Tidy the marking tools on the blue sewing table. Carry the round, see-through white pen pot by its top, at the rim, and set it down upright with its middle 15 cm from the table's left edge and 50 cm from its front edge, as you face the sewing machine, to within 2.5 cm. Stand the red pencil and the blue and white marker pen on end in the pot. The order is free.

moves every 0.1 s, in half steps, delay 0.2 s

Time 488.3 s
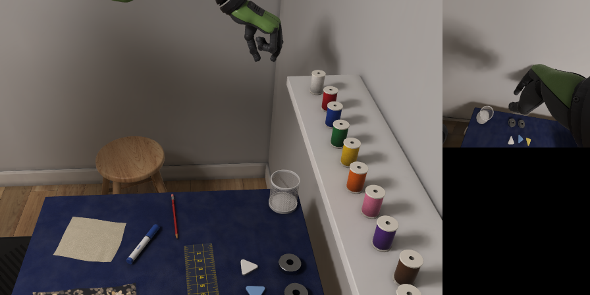C538 R527628503510599500596490475012t515528625i515565626m506543575r490540566e425578502

R500548500e500540500
R500550500e500542500
R498548501e500544500
R500542500e500542500
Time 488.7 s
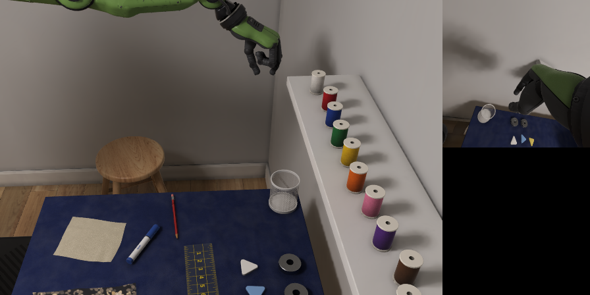C538 R527639503510599500596490476012t515528625i515565626m506543575r490540566e425588502

R500540500e500542500
R500540500e500542500
R500542500e500542500
R500544500e500542500
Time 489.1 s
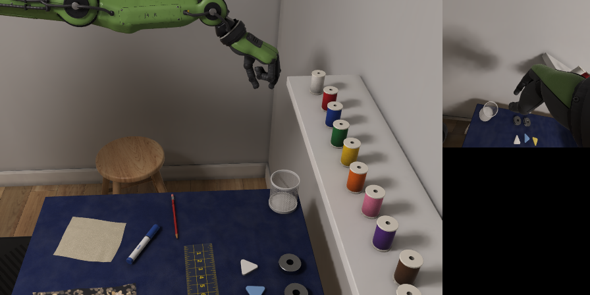C538 R527648503510599500596490476012t515528625i515565626m506543575r490540566e425597502

R500542500e500542500
R501542502e500542500
R501540502e500542500
R500540500e500542500
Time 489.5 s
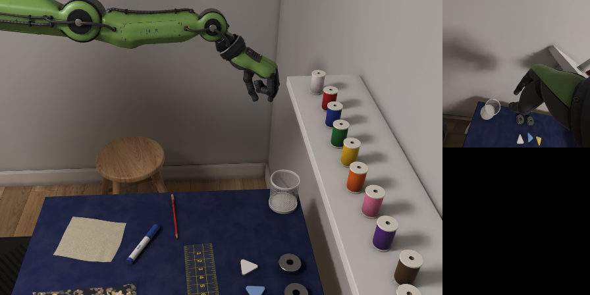C538 R527657503510599500596490476012t515528625i515565626m506543575r490540566e425606502

R500542500e500542500
R500542500e500542500
R500542500e500542500
R500544500e500542500
